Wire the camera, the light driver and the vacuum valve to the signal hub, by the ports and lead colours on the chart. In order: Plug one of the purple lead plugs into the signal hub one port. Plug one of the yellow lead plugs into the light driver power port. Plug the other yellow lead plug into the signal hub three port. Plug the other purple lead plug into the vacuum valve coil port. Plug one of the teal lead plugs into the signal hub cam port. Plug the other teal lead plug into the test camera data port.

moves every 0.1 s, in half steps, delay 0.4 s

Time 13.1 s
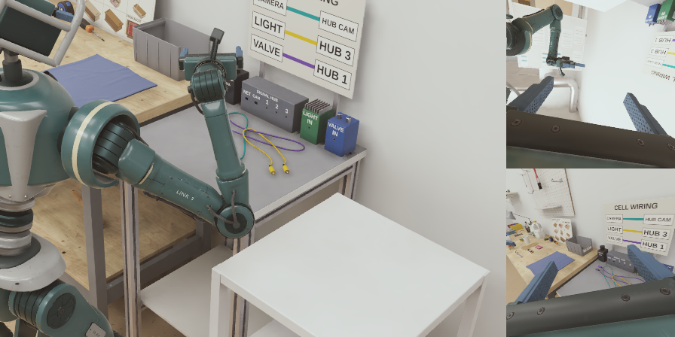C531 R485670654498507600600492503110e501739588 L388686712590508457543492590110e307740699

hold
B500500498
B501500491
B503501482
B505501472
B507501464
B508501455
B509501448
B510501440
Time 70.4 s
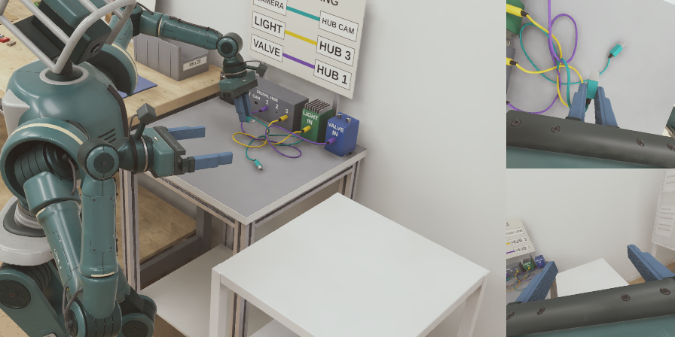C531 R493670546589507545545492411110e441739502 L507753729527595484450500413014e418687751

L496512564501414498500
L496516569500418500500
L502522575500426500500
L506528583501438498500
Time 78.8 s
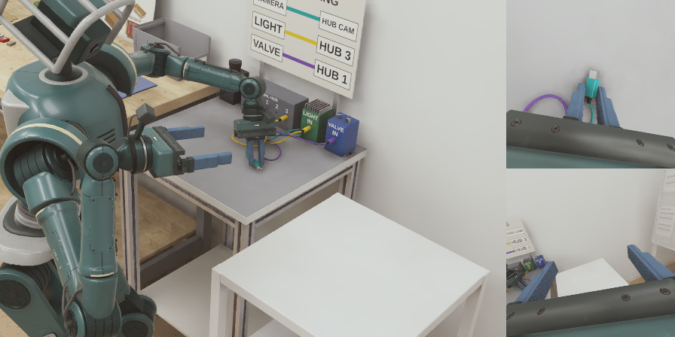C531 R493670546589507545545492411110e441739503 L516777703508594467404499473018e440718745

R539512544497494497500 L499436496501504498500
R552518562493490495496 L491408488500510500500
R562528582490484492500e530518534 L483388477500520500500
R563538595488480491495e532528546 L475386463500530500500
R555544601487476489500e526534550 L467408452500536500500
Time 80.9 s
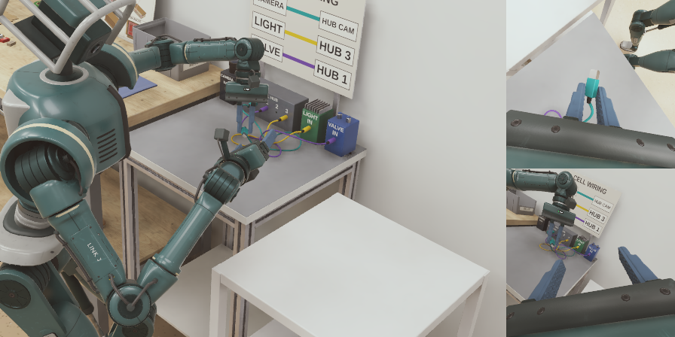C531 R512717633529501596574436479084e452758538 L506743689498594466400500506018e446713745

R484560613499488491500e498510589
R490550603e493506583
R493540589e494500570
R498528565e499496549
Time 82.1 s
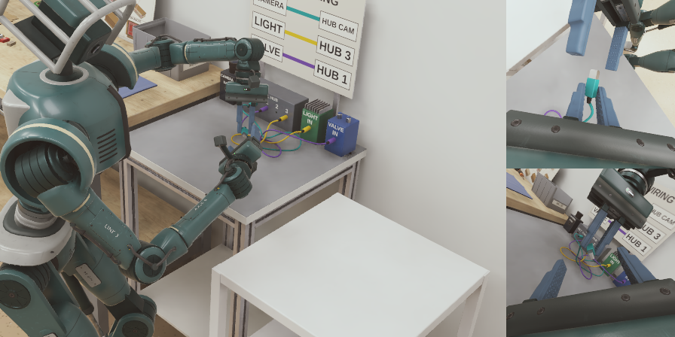C531 R506742680507501600565424496081e453760571 L506743689498594466400500506018e446713745

R498498506502500501460
R500498513500500500460
R500498517500500500460
R500498517500500500460
R499500515500500500460
R501500509500500500460
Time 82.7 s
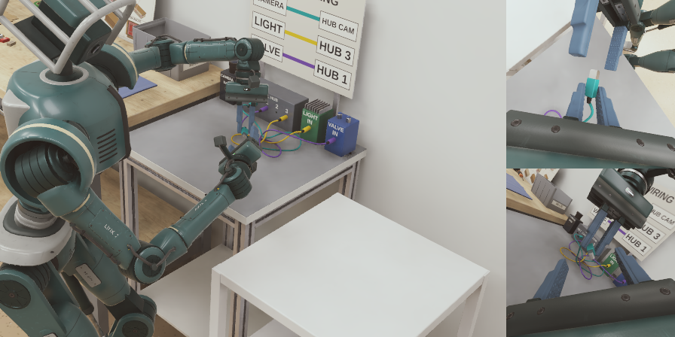C531 R505742680507500600565424495065e453760572 L506743689498594466400500506018e446713745

R501500503500500500467
hold
hold
hold
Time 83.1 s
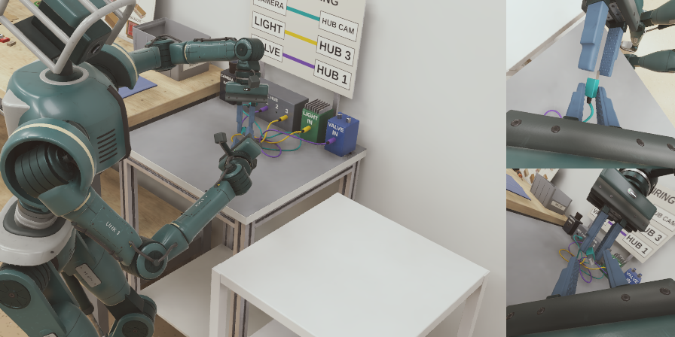C531 R505741684507500600565424496033e454759574 L506743689498594466400500506018e446713745

L500500500500500500510
hold
hold
hold
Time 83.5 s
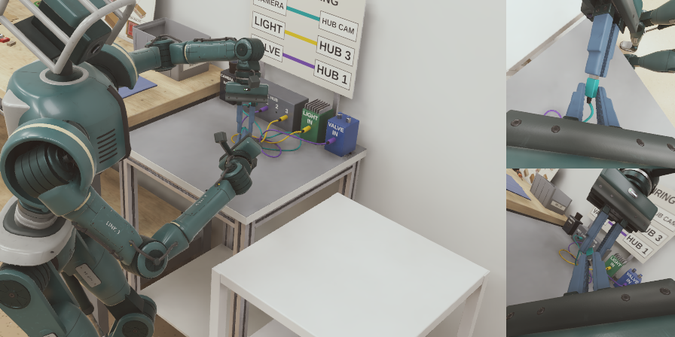C531 R505741684507500600565424496007e454759574 L506743689498594466400500506018e446713744

R500500500501500498500
R500500500500500487500
R500500500499500474500
R500500500497500456500
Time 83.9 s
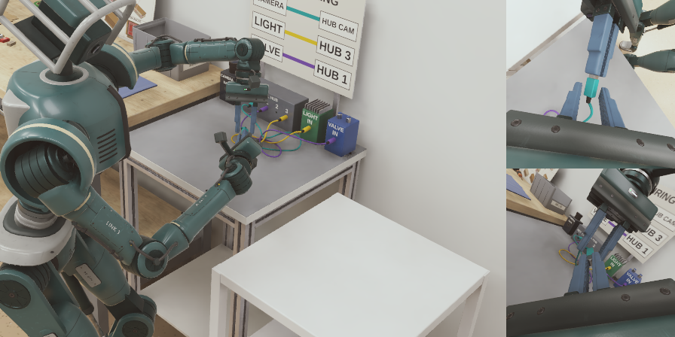C531 R506741684507500600565424496007e454759574 L506743689498594466400500506028e446713745

R500500500496500441500
R500500500496500435500
R500500500495500437500
R500500500496500447500
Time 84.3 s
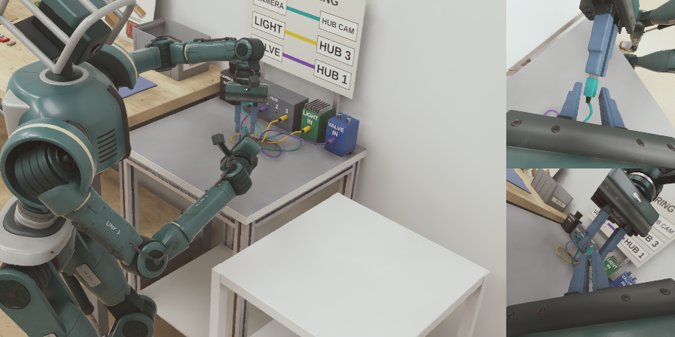C531 R506741684507500600550414496007e454759574 L506743689498594466400500506028e446713745

R500500500498500465500
R500500500501500481500
R500500500500500494500
hold
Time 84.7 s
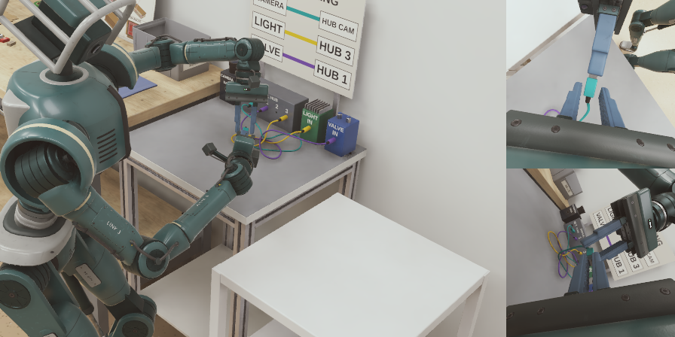C531 R506742684506500600508400500007e455759573 L506743689498594466400500506028e446713745

hold
L502500494500500500495
L503498491500500500472
L503498492
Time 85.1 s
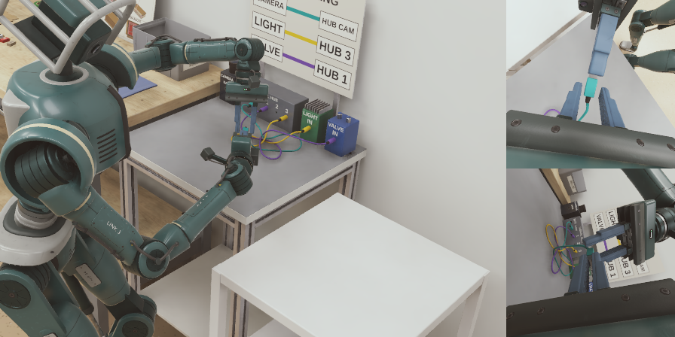C531 R506742684506500600500400500007e455759573 L506743689498594466400500506028e446713745

hold
hold
R497500501500500500519
hold
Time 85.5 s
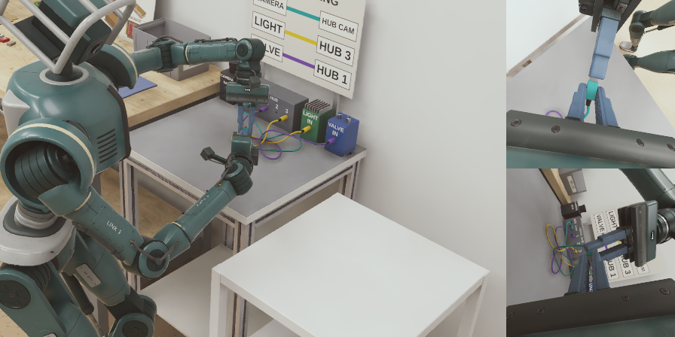C531 R506742684506500600500400500007e455759573 L506743687498594466400500506014e447714744

hold
hold
hold
hold
hold
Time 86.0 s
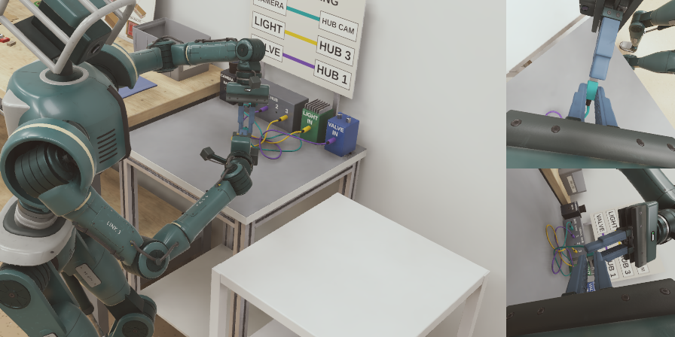C531 R505742684506500600500400500020e454759573 L506743687498594466400500506014e447714744

R500500489
R498500476500500500509 L499500502
R498496452 L500500513
R497492433500500500522e489514449 L500500530500498500500
R494486413e483514434 L494502557500490500500
R491482401498500499513e483512424 L490504581500478500500
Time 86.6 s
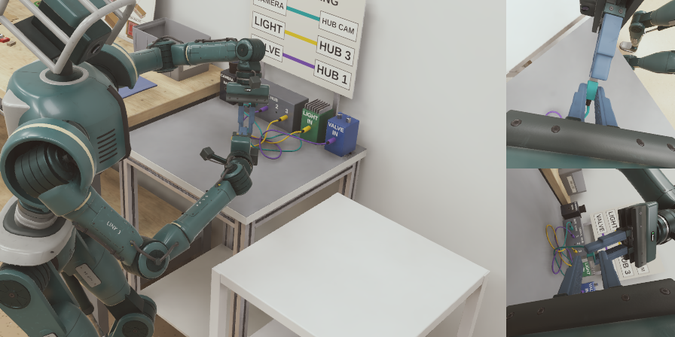C531 R505741682506500600500400500026e454760571 L506743687498594466400500506014e447714744

R494478406 L483504594501460498500
R495482421500500500503 L478504594500446500500
R496486445 L475506593500438500500
R497492467 L473508590500434500500
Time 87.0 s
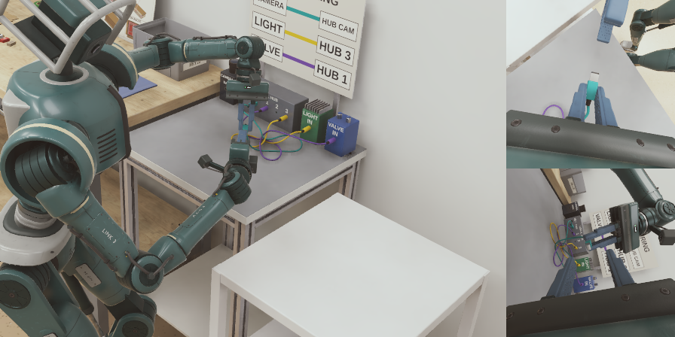C531 R505739667507500600500400500053e451762558 L506743696499594466400500501014e439708748

R499496485 L472510588500432500500e424410492
R499500496 L471510585500432500500
L472510583500430500500
L472512583500428500500
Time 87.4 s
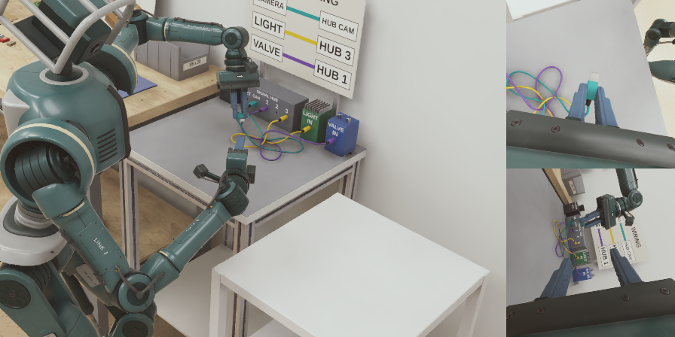C531 R504736652507500600500400500060e449763548 L501745716513594469407500462014e419688751

L472514583500428500500
L472514581500428500500
L472516583499426502500
L472516581500428500500
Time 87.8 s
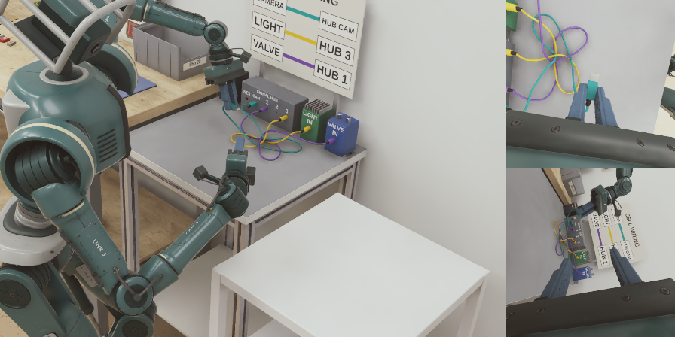C531 R504736651507500600500400500060e449763548 L495747734527594479438500422014e407674748

L472518581500428500500
L474520582500428500500
L479522582498428499500
L480526584500430500500
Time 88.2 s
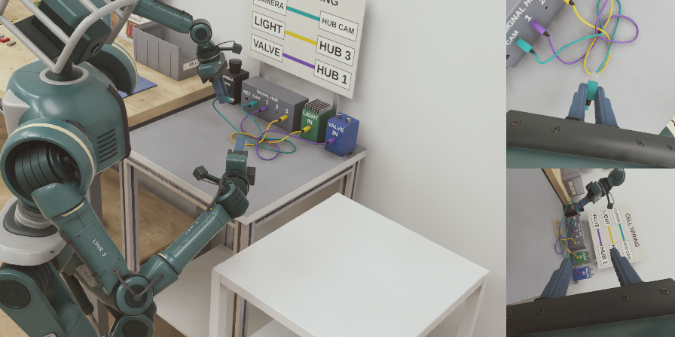C531 R504736651507500600500400500060e449763548 L489750751533594495486500401014e402667744

L483530587500432500500
L489534588500438500500
L501542585498454499500e543532518
L508544577500472500500e539548523
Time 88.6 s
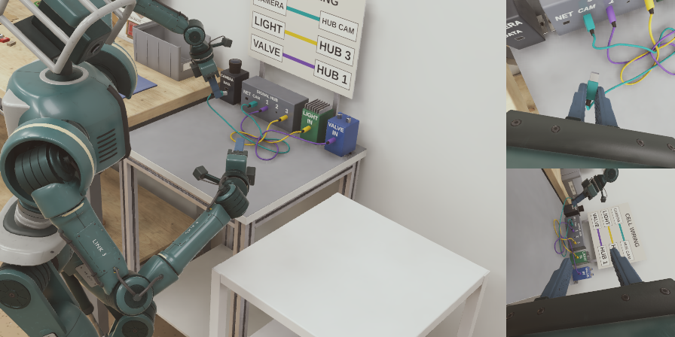C531 R504736651507500600500400500060e449763548 L484754768531594512538500407014e406663743

L514536556500486500500e527546518
L514524533
L510512514
hold
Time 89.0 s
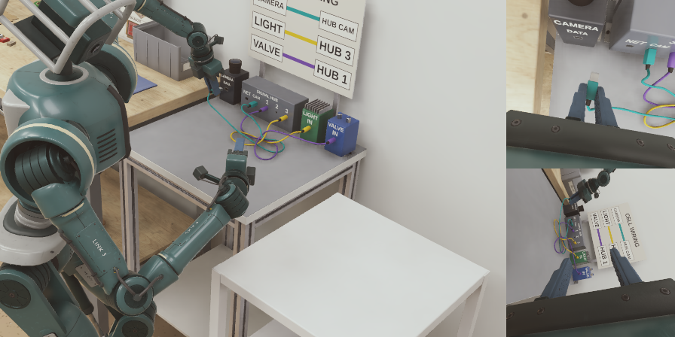C531 R504736651507500600500400500060e449763548 L482762786524594523570499428014e414670747

L500500500
hold
hold
hold
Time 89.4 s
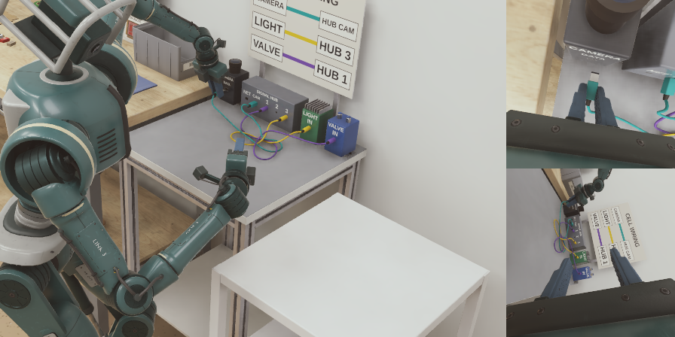C531 R504736651507500600500400500060e449763548 L485767793523594524573500431014e416675749

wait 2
L499500508
L497500514
L498502512
L500502511
L505500510
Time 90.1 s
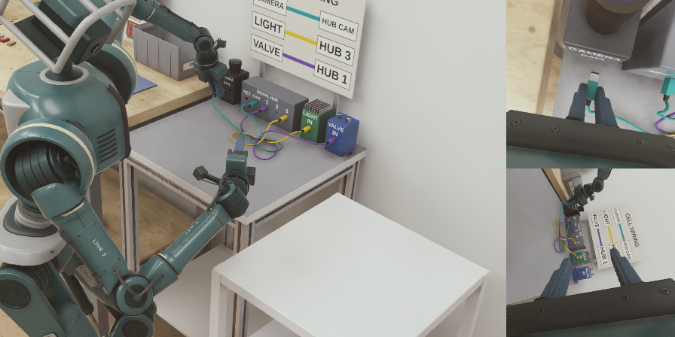C531 R504736651507500600500400500060e449763548 L485767792523594524573500431014e416675749

L509500510
L510500512
L510500512503500499500
L512500513
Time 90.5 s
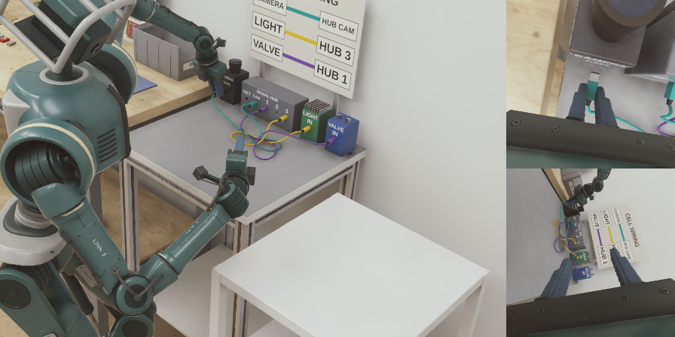C531 R504736651507500600500400500060e449763548 L484767795523594524572500431014e417677749

L514500514
L515500516503500497500
L515500516
L513500516
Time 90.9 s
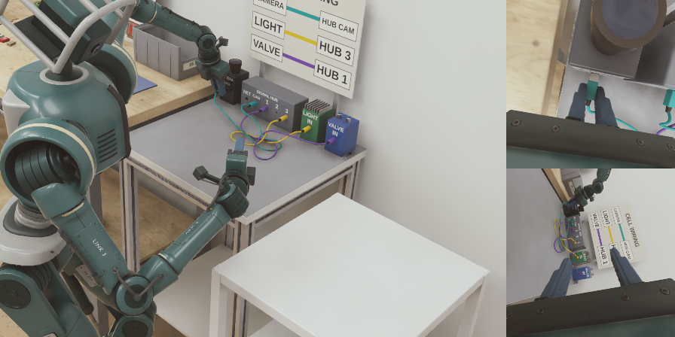C531 R504736651507500600500400500060e449763548 L486767797523594525573500431014e418679750

hold
hold
L504498506
L501498503501500498500
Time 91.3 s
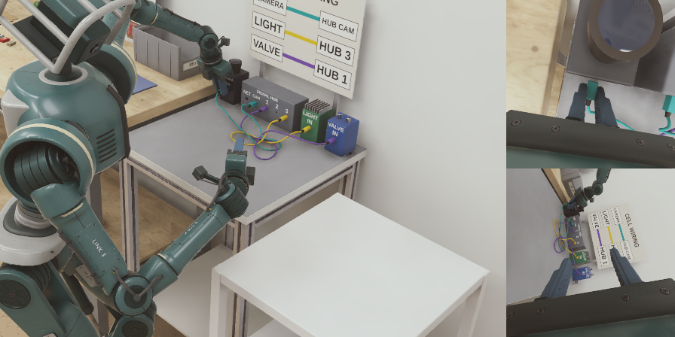C531 R503736651507500600500400500060e449763548 L488767799523594525572500431014e419682750

L500498500500500500500
L499498497
L499498497500500500500
hold
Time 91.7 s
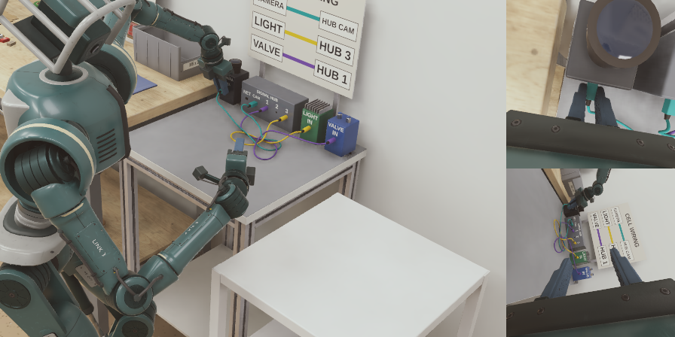C531 R504736651507500600500400500060e449763548 L488767799523594525572500431014e419681750

hold
L500498500
L503498503500500500510
hold
hold
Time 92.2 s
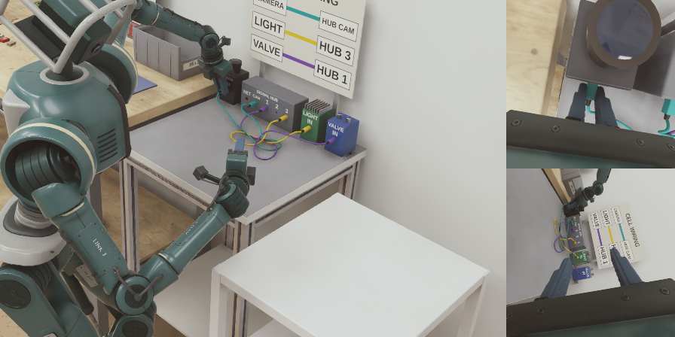C531 R504736651507500600500400500060e449763548 L488767799523594525573500431014e419681750

hold
L500498500
L497490497
L493476491
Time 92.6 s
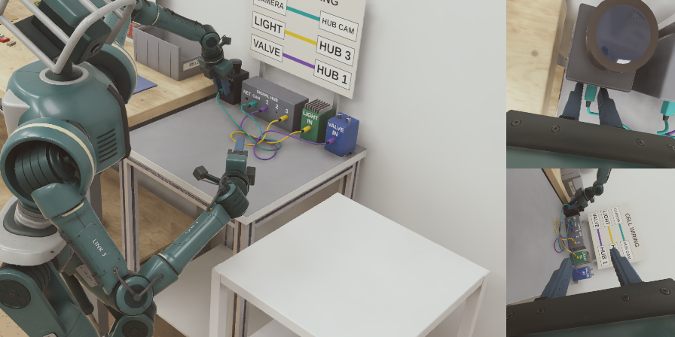C531 R504736651507500600500400500060e449763548 L489767800523594525573500431024e419682750

L483456483
L475434474500502500506
L465418462
L454410451499500502517
L445412442
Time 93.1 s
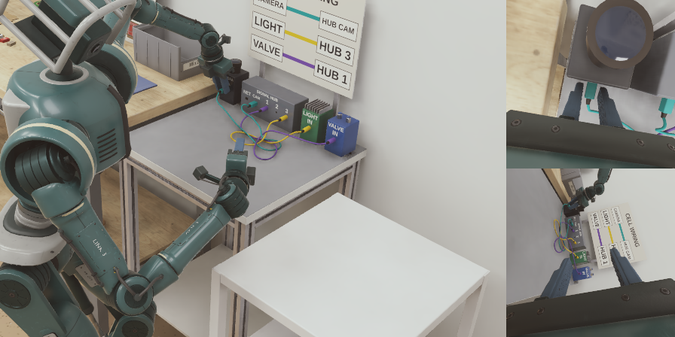C531 R504736651507500600500400500060e449763548 L487764798523594525573500431024e417677749

L442422438500500500519
L443440441
L449456447497500501505e449454452
L463472461
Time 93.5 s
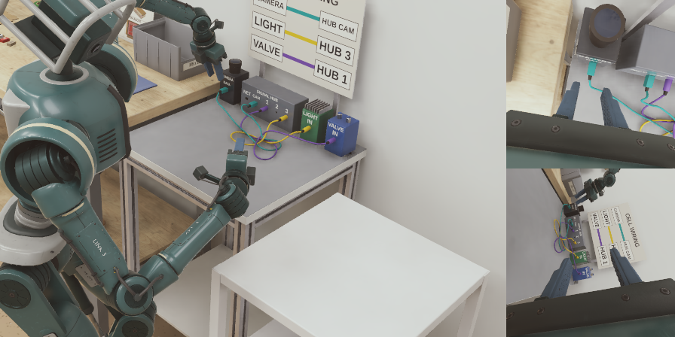C531 R504736651507500600500400500060e449763548 L479747790523594525573500431043e406660742

L478486477
L489494490
hold
hold
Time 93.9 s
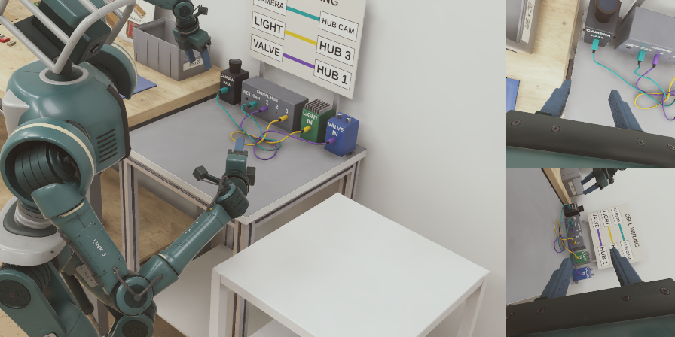C531 R503736651507500600500400500060e449763548 L468735778523594525573500431060e395650732

hold
hold
hold
hold
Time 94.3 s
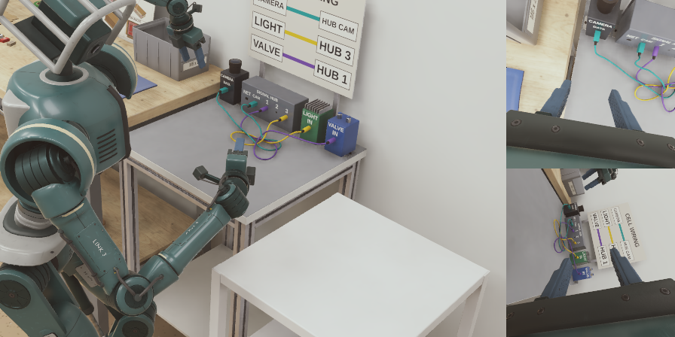C531 R504736651507500600500400500060e449763548 L466733776523594524573500431060e393649731

hold
hold
hold
hold
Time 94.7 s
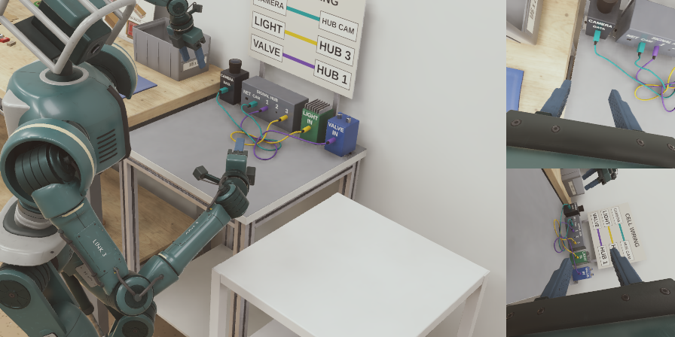C531 R504736651507500600500400500060e449763548 L466733776523594524573500431060e393649731

hold
hold
hold
hold
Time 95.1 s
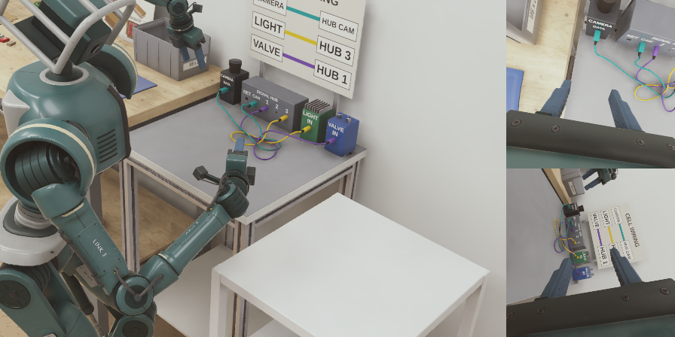C531 R504736651507500600500400500060e449763548 L466733776523594524573500431060e393649731

done
